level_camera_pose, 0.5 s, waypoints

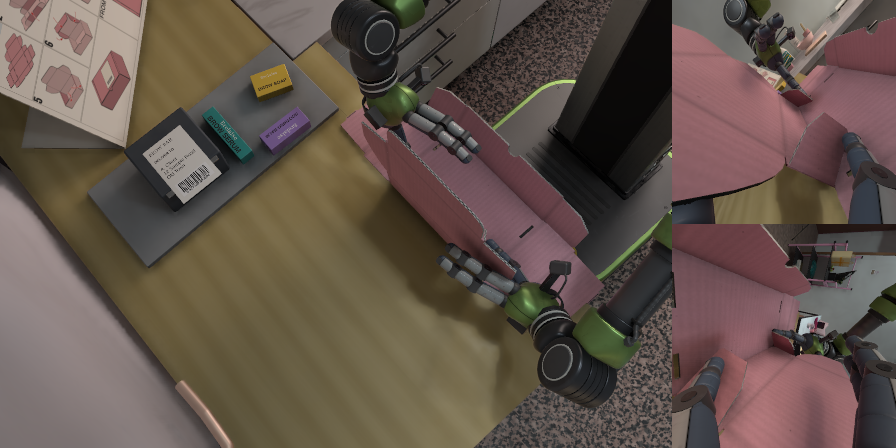R 69 1018 425, 62 43 -65, 47 -87 -13, 126, tips 0 -76 145, 12 74 147, -12 74 147. L 113 1040 286, -67 14 73, 52 79 32, 126, tips 0 74 146, 12 -74 147, -12 -74 147. Base. Camera 1996, -8 95 31, 100 9 0
R517754356562543435547413487126t500500500i500500500m500500500 L528760321433514573552579532126t500500500i500500500m500500500 B500500500

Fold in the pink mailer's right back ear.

R517755352560544433548413485126t500503501 L529762322433515573551581529126t500527483i500500499
